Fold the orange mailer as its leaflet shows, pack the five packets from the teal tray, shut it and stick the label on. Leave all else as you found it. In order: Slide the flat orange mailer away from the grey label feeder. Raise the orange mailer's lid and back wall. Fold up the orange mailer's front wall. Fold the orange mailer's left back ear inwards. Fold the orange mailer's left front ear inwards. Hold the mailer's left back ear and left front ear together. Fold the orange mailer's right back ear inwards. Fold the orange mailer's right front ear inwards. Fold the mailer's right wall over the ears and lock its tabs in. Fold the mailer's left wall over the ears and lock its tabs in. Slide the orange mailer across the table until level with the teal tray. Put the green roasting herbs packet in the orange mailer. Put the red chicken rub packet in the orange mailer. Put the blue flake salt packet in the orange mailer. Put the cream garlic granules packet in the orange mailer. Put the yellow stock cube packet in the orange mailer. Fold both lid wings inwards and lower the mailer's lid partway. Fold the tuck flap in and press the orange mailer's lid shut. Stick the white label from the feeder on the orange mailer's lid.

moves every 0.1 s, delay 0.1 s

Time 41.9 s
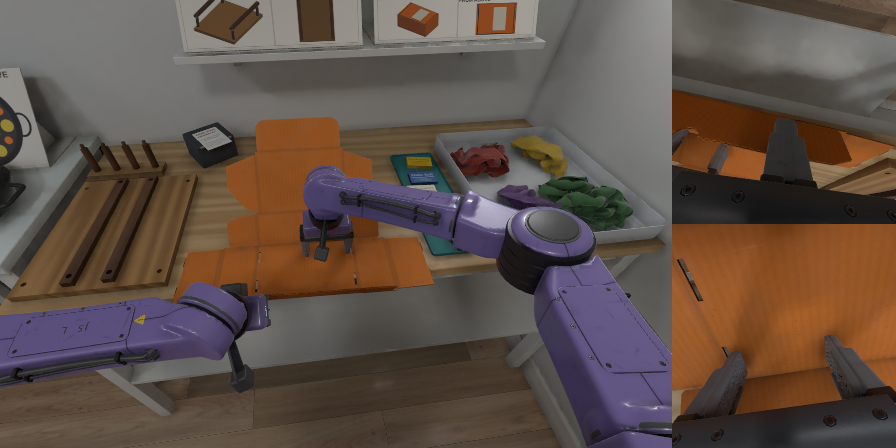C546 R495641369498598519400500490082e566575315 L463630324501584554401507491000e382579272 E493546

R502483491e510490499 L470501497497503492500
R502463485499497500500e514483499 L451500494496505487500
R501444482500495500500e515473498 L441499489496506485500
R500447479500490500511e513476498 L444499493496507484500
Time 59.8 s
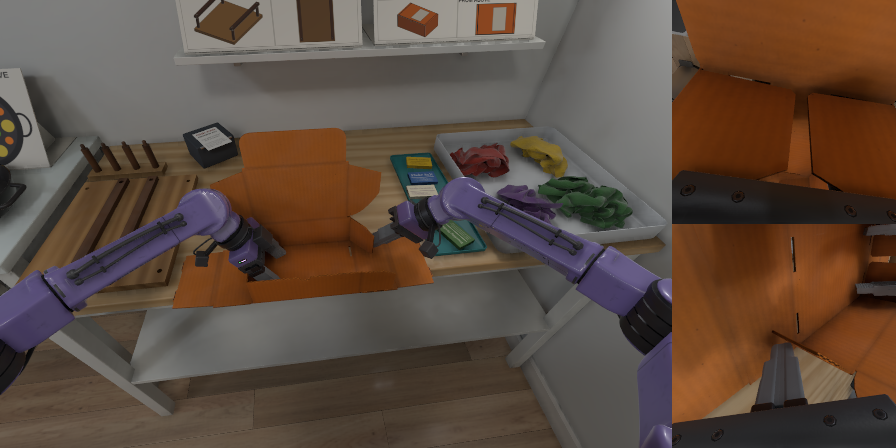C545 R521636371429569512430431484000e607589296 L470640354548587506489500599076e395587284 E493546

hold
hold
hold
R499503503e498504501
R498503504
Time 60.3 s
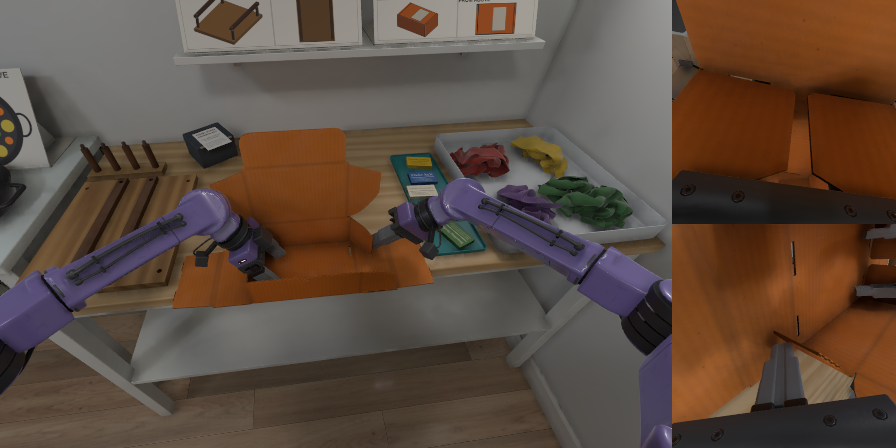C545 R521636371429569512430430484000e607589296 L470640354548587506489500599076e394587283 E493546

R498504504
R499503504
hold
hold
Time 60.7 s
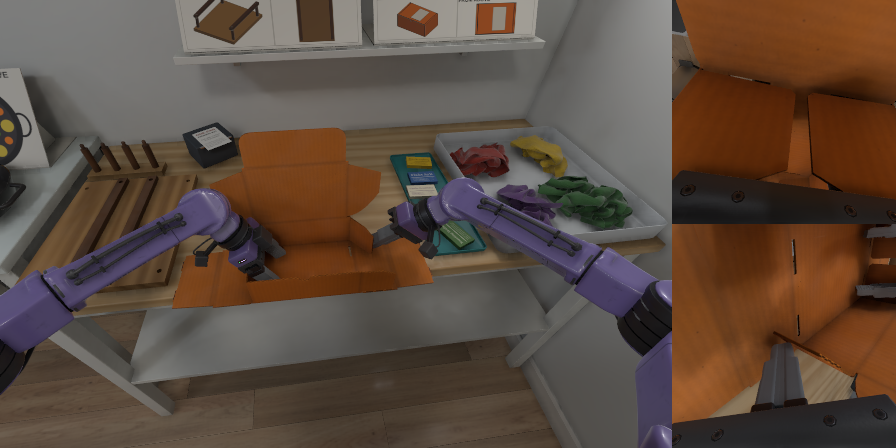C545 R521637371429569512430430484000e606590296 L470640354548587506489500599076e394587284 E493546

hold
R485502491
R471501481
R462501480
R461502487e489502508
